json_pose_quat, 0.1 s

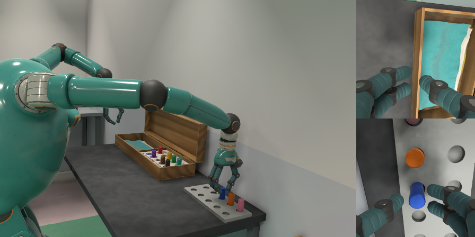R 605 -430 53, 1 1 -100, -100 1 -1, 28, tips 0 -23 145, 12 22 147, -12 22 147. L 438 273 157, 25 0 -97, 97 -1 25, 8, tips 0 13 145, 12 -13 147, -12 -12 147. Base. Camera -85 -1286 508, 49 85 -19, 87 -48 6
{"right": {"position": [0.605, -0.430, 0.053], "rotation": [0.007, -0.705, 0.709, 0.002], "gripper": 0.028, "thumb": [0.000, -0.023, 0.145], "index": [0.012, 0.022, 0.147], "middle": [-0.012, 0.022, 0.147]}, "left": {"position": [0.438, 0.273, 0.157], "rotation": [0.089, 0.704, 0.699, 0.090], "gripper": 0.008, "thumb": [0.000, 0.013, 0.145], "index": [0.012, -0.013, 0.147], "middle": [-0.012, -0.012, 0.147]}, "base": [0.000, 0.000, 0.000]}

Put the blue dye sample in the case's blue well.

{"right": {"position": [0.605, -0.430, 0.050], "middle": [-0.012, 0.022, 0.146]}, "left": {"gripper": 0.009}}
